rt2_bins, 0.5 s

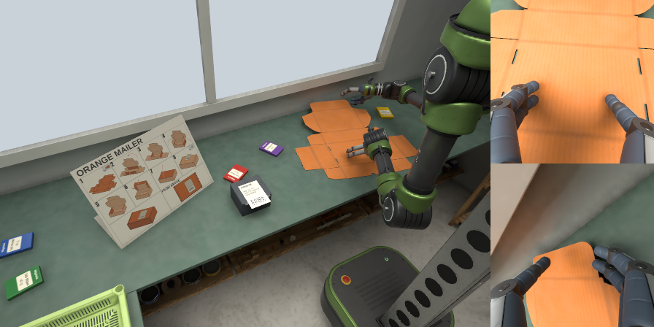R 758 -193 881, 70 31 -64, -20 -78 -60, 64, tips 0 -42 145, 12 41 146, -12 37 147. L 434 -15 822, 58 -10 -81, -24 -97 -6, 100, tips 0 59 145, 12 -57 147, -12 -59 146. Base. Camera -245 877 1685, 66 -31 -68, -42 -91 0

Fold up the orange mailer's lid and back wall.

0 123 126 116 117 143 161 124 128 128 128 128 128 128 128 135 129 128 128 128 128 128 128 83 128 127 129 128 128 128 128 129 127 128 128 128
